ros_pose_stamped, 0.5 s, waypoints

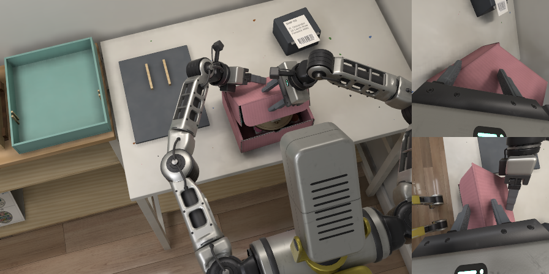R 494 -39 196, 19 52 -84, 97 0 22, 48. L 612 -24 118, 4 -72 -69, -57 -58 58, 81. Base. Camera -169 256 1446, 43 -7 -90, -28 -96 -6
right_pose: {position: {x: 0.4937, y: -0.0390, z: 0.1956}, orientation: {x: -0.655, y: -0.699, z: -0.264, w: 0.112}}
right_gripper: {position: 0.0476}
left_pose: {position: {x: 0.6118, y: -0.0237, z: 0.1176}, orientation: {x: 0.880, y: -0.267, z: 0.134, w: 0.371}}
left_gripper: {position: 0.0814}
base: {forward: 0.0000, left: 0.0000, turn_left: 0.000}

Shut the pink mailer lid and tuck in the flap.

right_pose: {position: {x: 0.4825, y: -0.0405, z: 0.1600}, orientation: {x: -0.629, y: -0.707, z: -0.318, w: 0.053}}
right_gripper: {position: 0.0469}
left_pose: {position: {x: 0.6099, y: -0.0242, z: 0.0994}, orientation: {x: 0.881, y: -0.266, z: 0.129, w: 0.369}}
left_gripper: {position: 0.0813}
base: {forward: 0.0001, left: 0.0000, turn_left: 0.000}
